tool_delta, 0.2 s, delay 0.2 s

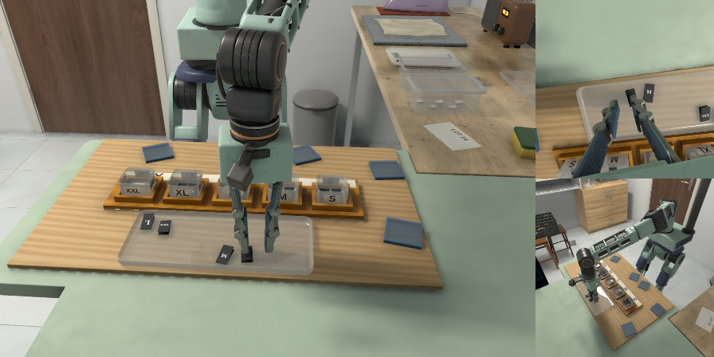R -17 449 501, 0 100 0, -100 0 -7, 25. Base. Camera 492, 0 56 83, 100 0 0

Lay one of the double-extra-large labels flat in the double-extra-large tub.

R502493505500500500500 B500500500
